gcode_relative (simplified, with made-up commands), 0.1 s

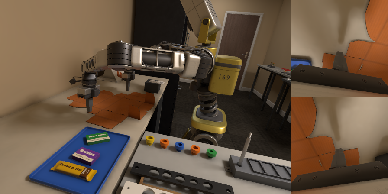R 516 -144 900, 0 -4 -100, -2 -100 4, 0. L 523 272 900, 0 3 -100, -2 -100 -3, 0. Base. Camera 7 909 1277, 31 -89 -34, -93 -36 9

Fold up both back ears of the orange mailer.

T1 G91 G1 X1.3 Y-1.7 Z-4.6
T2 G91 G1 X0.6 Y-1.0 Z-4.6 A0.0 B0.0 C0.0 S0.3
